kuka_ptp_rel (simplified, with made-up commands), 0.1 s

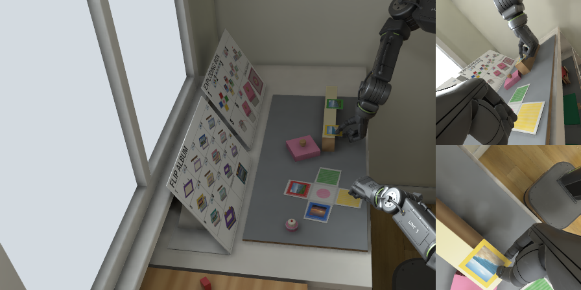R joints 77 52 -116 123 40 -62 -95, 444 -195 832, 84 5 -54, -54 -3 -84, 1, tips 13 28 104, 13 47 106, 6 37 62, -8 34 56, -18 33 50. L joints 18 57 -66 126 3 -22 40, 365 72 826, 25 -32 -91, -58 71 -41, 0, tips 17 -37 67, 14 -40 105, 5 -37 63, -9 -34 55, -19 -32 50. Torso joints 743. Base. Camera 391 1156 1901, 26 -73 -63, -96 -25 -10

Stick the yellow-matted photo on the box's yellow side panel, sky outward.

R: GRIP(0.0)
R: SET_thumb({thumb_x 0.0, thumb_y 0.9, thumb_z 0.0})
